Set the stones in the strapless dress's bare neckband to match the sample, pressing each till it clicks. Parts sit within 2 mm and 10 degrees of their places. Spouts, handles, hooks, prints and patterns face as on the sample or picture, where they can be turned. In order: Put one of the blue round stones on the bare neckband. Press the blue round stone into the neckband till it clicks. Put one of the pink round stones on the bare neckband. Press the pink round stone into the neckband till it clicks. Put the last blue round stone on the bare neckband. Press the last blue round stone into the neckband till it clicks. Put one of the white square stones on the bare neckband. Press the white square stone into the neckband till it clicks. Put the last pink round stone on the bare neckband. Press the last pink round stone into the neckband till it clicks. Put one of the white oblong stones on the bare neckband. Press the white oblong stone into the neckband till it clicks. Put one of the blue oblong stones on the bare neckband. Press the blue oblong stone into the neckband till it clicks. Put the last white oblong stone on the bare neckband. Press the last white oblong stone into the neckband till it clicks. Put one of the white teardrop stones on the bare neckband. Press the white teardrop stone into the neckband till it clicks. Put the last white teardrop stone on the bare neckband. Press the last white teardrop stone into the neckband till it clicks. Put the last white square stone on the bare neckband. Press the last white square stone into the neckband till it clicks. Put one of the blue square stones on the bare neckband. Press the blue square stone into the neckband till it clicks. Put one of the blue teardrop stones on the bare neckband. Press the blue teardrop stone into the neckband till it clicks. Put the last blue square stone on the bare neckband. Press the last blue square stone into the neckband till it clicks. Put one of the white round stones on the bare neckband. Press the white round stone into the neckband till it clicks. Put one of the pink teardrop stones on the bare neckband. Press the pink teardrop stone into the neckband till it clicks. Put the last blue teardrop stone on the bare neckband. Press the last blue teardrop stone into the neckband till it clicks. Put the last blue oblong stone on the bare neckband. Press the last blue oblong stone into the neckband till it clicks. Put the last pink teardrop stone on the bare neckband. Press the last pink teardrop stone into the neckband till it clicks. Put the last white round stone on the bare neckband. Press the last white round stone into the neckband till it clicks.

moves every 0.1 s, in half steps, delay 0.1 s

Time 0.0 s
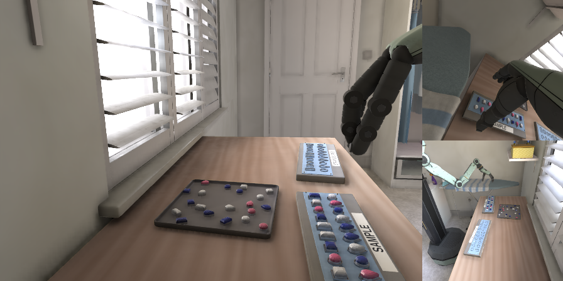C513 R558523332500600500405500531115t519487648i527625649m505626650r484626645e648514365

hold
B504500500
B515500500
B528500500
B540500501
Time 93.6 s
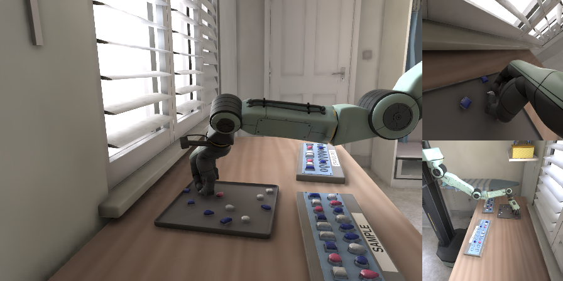C513 R493584448500600500465500594004t522537629i524568631m508553589r487549580e593528417

Ri500500499m500499496r500500496
Rt500503499i500498499
Ri500497499m500500496r500500497
Rm500500496r500500497
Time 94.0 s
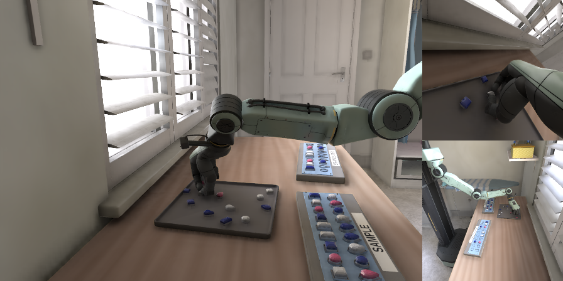C513 R493584448500600500465500594002t522538628i525568630m508552585r487549575e593528417

R500494500t500503499m500500496r500500497
R502486499m500500497r500501497
R500482500m500501498
R501482502500498500500
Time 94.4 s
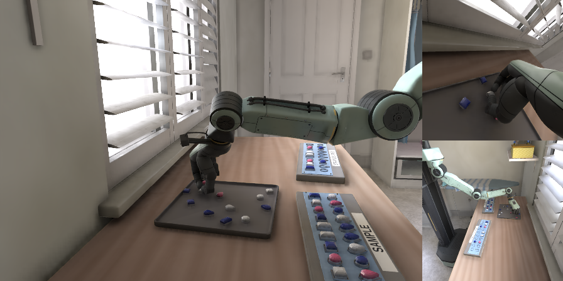C513 R493581448500600500465500594003t522538628i525568630m508553581r487549572e593528417

R506474508500496500500
R512468517500492500500
R519468529500484500500
R529474540500476500500
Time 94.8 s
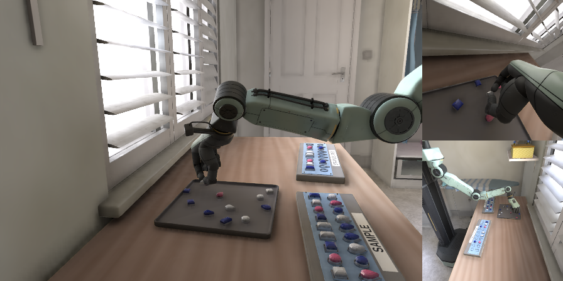C513 R495575451500600500458500591003t522538628i525568630m508553580r487550571e597532419

R538484551500470500500
R545492561500464500500
R547498566499462498500
R547498565500464500500
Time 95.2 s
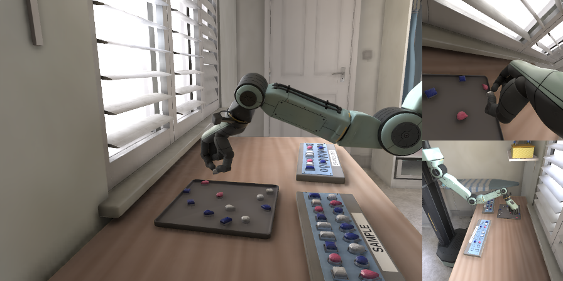C513 R504573464500600500436500577003t522538628i525568630m508553580r487550571e607541427

R547500565500464500500
R547502565500462500500
R547500565500462500500
R547500565500462500500
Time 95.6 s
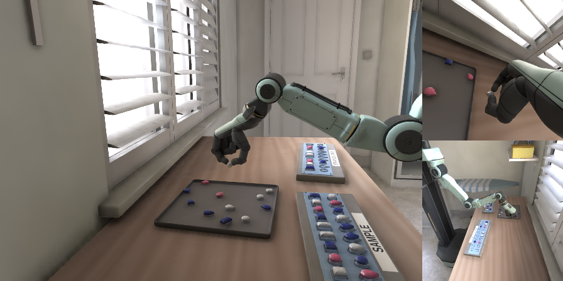C513 R513573477500600500419500559003t522538628i525568630m508553580r487550571e615546433

R547500566499462498500
R545500565499462498500
R545500565500464500500
R547502565500464500500
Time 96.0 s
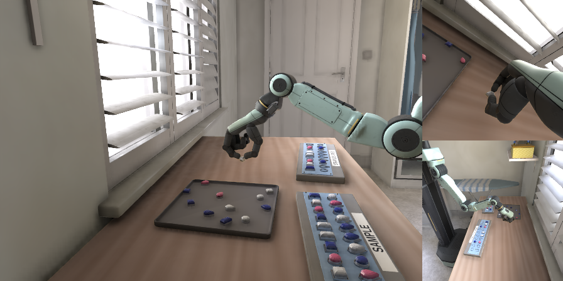C513 R525573493500600500404500529003t522538628i525568630m508553580r487550571e623547445

R547506565500462500500
R547510565500462500500
R546514563499464498500
R542516560499466498500
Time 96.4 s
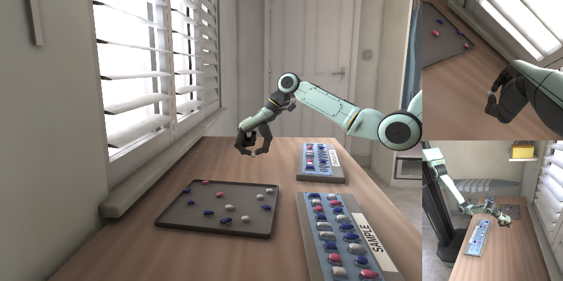C513 R535575507500600500400500501003t522538628i525568630m508553580r487550571e626544456

R536520552500472500500
R529524540500478500500
R520528526500484500500
R512530517500490500500
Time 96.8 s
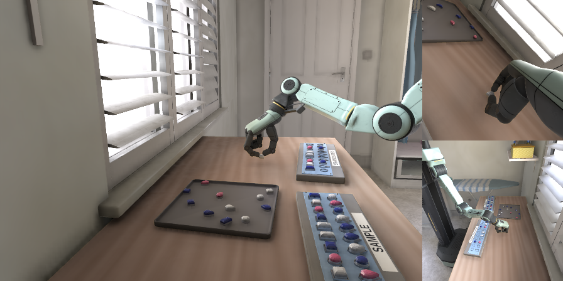C513 R542580516500600500401500483003t522538628i525568630m508553580r487550571e627540464

R506524508
R501514502
R499510498
R499508498
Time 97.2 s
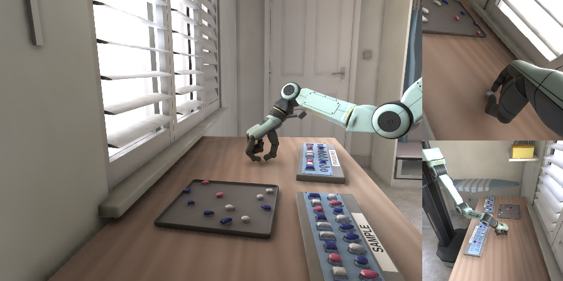C513 R542584517500600500402500481003t522538628i525568630m508553580r487550571e627540464

hold
hold
hold
R502502499t500502500i500499500
Rt501500500i500499500
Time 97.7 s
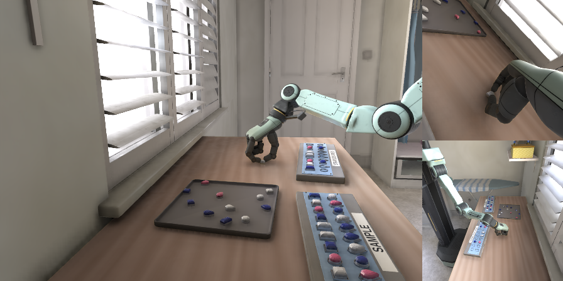C513 R542584517500600500402500481003t522538628i525568630m508553580r487550571e627540464

R500500500t500499500i500501500
R500498500
R500492500t500498500i500502500
R502486499500502500500t500496500i499506500m500500503r500499503
